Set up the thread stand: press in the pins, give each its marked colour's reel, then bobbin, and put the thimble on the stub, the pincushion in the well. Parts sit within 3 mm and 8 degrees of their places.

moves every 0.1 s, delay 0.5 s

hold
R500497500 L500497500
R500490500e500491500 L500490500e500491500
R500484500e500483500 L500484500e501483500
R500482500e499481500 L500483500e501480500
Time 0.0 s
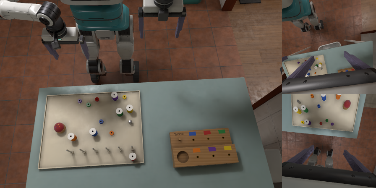C567 R423707380500600500400500499128e355658407 L518675385500600500600500501128e549632449

R500488500e499486500 L500487500e501486500
R500495500
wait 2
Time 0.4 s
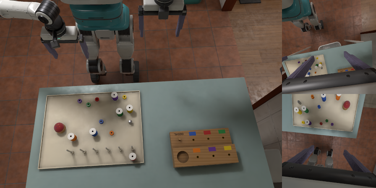C567 R423703380500600500400500499128e355654407 L518671385500600500600500501128e549628449

hold
hold
B501500499
B509500492
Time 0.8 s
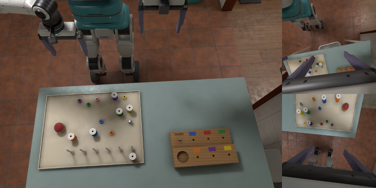C567 R423700380500600500400500499128e355650407 L518668385500600500600500501128e549624449

B523500481
B537499469
L499502495 B549498460
R498501498 B556498454
L498500499 B558498452
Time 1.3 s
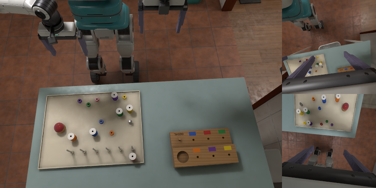C567 R422700380500600500400500500128e354650406 L518667384500600500600500500128e549624447

L499500500 B555497454
B548498459
B538499468
B524499479
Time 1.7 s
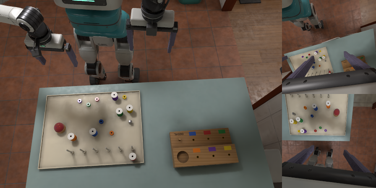C567 R406700359500600500401500513128e344650397 L502668350500600500599500487128e543624415

R502499502 B509499492
L502499503
hold
hold
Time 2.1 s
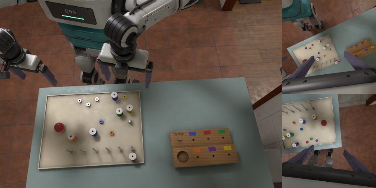C567 R391700345500600500403500524128e332650388 L485668326500600500597500477128e531624381

hold
R500500499
L500499501
hold
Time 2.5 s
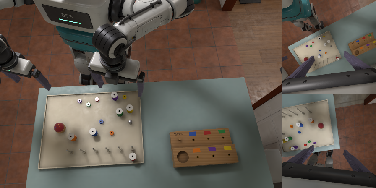C567 R390700344500600500403500525128e331650387 L483668324500600500597500475128e530624378

hold
hold
hold
L502500500
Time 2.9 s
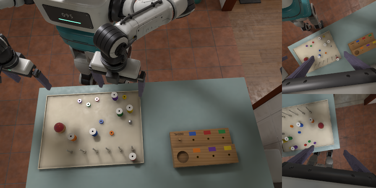C567 R390700344500600500403500525128e331650387 L483668324500600500597500475128e530624378

L506499498499500500500
L511499496498500501500
L517498495497501502500e511502509
L523498494496501502500e514503513
L529498494494501502500e517505515
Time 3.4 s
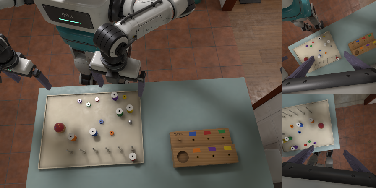C567 R390700344500600500403500525128e331650387 L483668323500600500597500475128e530624378

L534499493494502502500e520508517
L538501492493503502500e522511517
L541504492493504503500e524515519
L543507493492505503500e525519520
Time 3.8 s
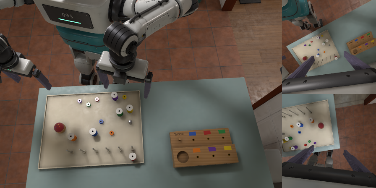C567 R390700344500600500403500525128e331650387 L492667321497600494597501474128e534625381

L544511494492506503500e526523519
L543517494492507502500e526528519
L539523493492509502500e524532516
L533528491492512502500e521536512
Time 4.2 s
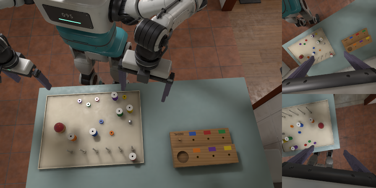C567 R390700343500600500403500525128e331650387 L507667318493599486595503470128e544630389

L526532489491514502500e519540508
L518536487491516502500e516544505
L508539485491519500500e511543498
L499542484492521498500e506541492
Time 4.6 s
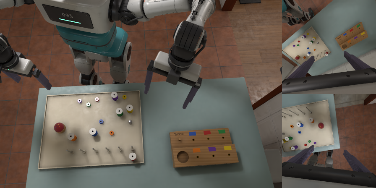C567 R390700344500600500403500525128e331650387 L525675315486596475591503459128e556643397

L493543486494522495500e503538489
L489544489495524491500e498532485
Re500501500 L485542491497526489500e495528483
L482540492498527488500e493525480
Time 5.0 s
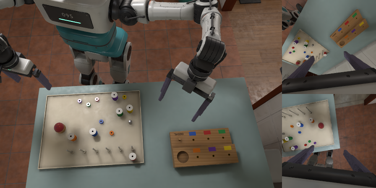C567 R390700344500600500403500525128e331650387 L533690310475591467578498437128e562662398

L477534489497529487500e491521478
L473531489497530486500e488517475
L471523488496530485500e486512473
L470518488495530485500e485506473
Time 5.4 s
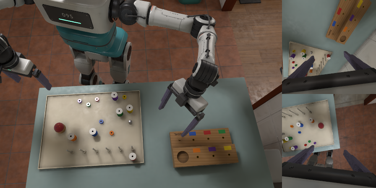C567 R390700344500600500403500525128e331650387 L529709304473592470549486414128e562677392

L470512487495530485500e484504474
L472508487495530484500e483499474
L474504487494529483500e484496477
L476499487494527484500e485494480
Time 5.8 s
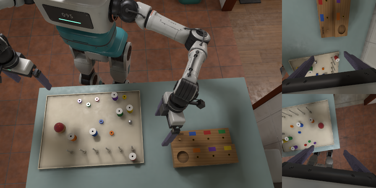C567 R390700343500600500403500525128e331650387 L516723299482595476496475403128e557684381

L478496487495524484500e484492480
L481494488495522484500e485489482
L483492489495520485500e487488485
L486490490495518486500e487490487
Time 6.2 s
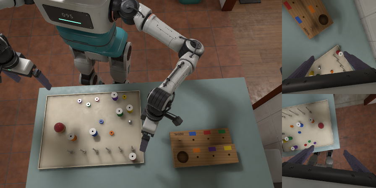C567 R390700343500600500403500525128e331650387 L505726293493596474453474415128e550685370

L489490491496515487500e489490489
L491492492497513489500e492490492
L493493494497510491500e493493494
L495493495498507493500e494494496
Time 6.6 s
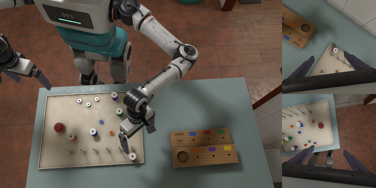C567 R390700343500600500403500525128e331651387 L496724288506594467422484439128e543680362

L497495497499505495500e496494497
L499497498499503498500
hold
L500500500500500500500
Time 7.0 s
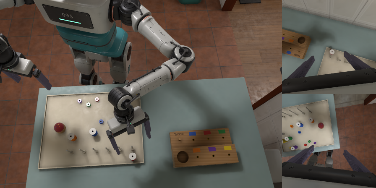C567 R390700343500600500403500525128e331650387 L492720285516590460410496457128e538676358

hold
hold
L500506500500500500460
L500513500500500500460
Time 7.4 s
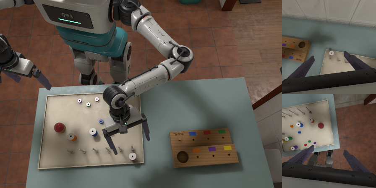C567 R390700344500600500403500525128e331650387 L491718284517589458408500461128e537675357

L501517500500500500460
L500517500
L500515500
L500513500500500500460
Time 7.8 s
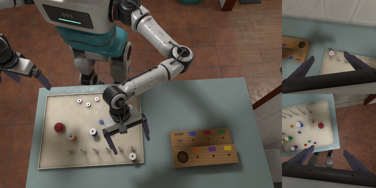C567 R390700344500600500403500525128e331650387 L491719284518589458408500461128e537675357

L500508500500500500460
L500503501500500500460
L500500501500500500474
L500500500
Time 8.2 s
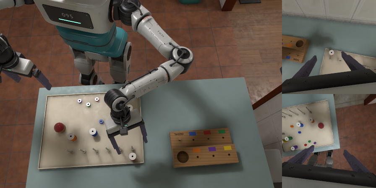C567 R390700344500600500403500525128e331650387 L491726284518589458408500461088e538678358

L499502500
L499510500
L499520500
L499525500
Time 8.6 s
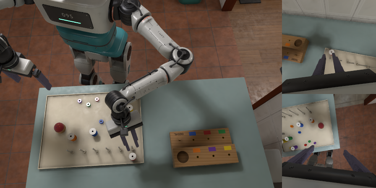C567 R390700344500600500403500525128e331650387 L491728284518589458408500461022e538678358

L499526500
L500523500
L500519500
L500511500
